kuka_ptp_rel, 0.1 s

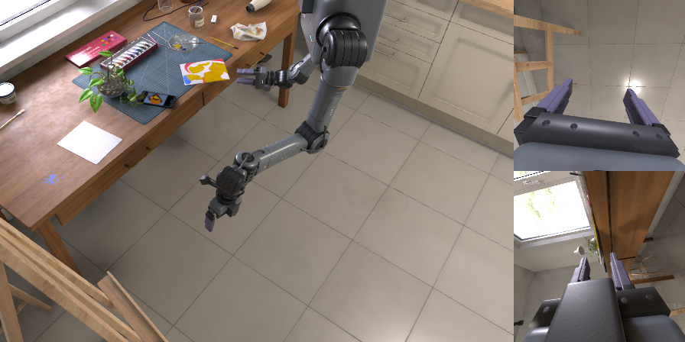R joints -37 5 1 78 20 46 110, 279 -359 4, 98 -19 0, 0 0 -100, 40. L joints 4 -1 31 101 21 -98 76, 412 459 92, 15 -2 -99, -79 -60 -11, 94. Torso joints 486. Base. Camera 428 1268 1344, -10 -62 -78, -99 11 3

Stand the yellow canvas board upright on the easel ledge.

R: PTP_REL {A1 1.41, A2 0.18, A3 0.16, A4 -0.38, A5 -0.38, A6 -1.07, A7 -0.16}
L: PTP_REL {A1 -0.11, A2 -0.04, A3 0.05, A4 0.10, A5 -0.01, A6 -0.02, A7 -0.04}
